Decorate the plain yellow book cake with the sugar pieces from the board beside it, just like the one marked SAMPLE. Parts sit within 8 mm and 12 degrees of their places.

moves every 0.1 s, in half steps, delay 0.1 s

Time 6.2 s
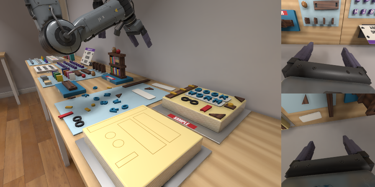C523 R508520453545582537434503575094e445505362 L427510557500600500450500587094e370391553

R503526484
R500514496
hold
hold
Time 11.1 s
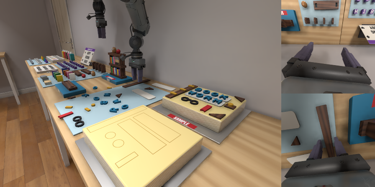C523 R498569457500600500434500575041e493464393 L427510557500600500450500587094e370391553

R500514500
hold
R500500500
R500498500
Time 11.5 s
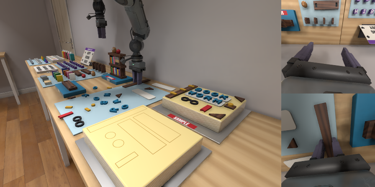C523 R498572457500600500434500575028e492466394 L427510557500600500450500587094e370391553

R500488500
R501476498500500500497
R499468482e521480474
R498466462
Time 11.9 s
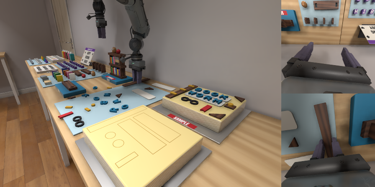C523 R498569456500600500434500575028e494463391 L427510557500600500450500587094e370392553

R494472431
R492476406
R489480394
R489484394500502500500e513480391
